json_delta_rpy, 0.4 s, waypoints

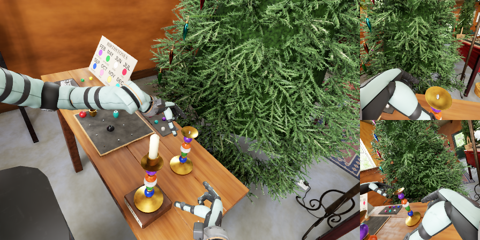R 433 -175 184, 0 93 -37, 100 0 0, 61, tips 13 -11 103, 13 89 104, 5 36 63. L 556 31 207, 35 -61 -72, -87 -50 0, 58, tips 13 9 104, 12 -87 104, 5 -37 62. Base. Camera 172 -323 662, 56 52 -64, 76 -63 15

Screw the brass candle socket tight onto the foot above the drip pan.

{"right": {"position": {"x": -0.1, "y": 0.0, "z": 0.0}, "rotation": {"roll": -0.1, "pitch": 0.0, "yaw": 0.0}, "thumb": {"thumb_x": -0.2, "thumb_y": 0.3, "thumb_z": 0.1}, "index": {"index_x": 0.6, "index_y": 0.2, "index_z": 0.4}, "middle": {"middle_x": 0.0, "middle_y": 0.0, "middle_z": -0.1}}, "left": {"position": {"x": -0.1, "y": -0.2, "z": 0.1}, "grip": 0.89, "thumb": {"thumb_x": 0.1, "thumb_y": 0.6, "thumb_z": -0.1}, "index": {"index_x": 6.8, "index_y": -1.8, "index_z": -0.2}, "middle": {"middle_x": -1.5, "middle_y": -30.7, "middle_z": 39.9}}, "base": {"forward": 0.1, "left": -0.1, "turn_left": 0.0}}
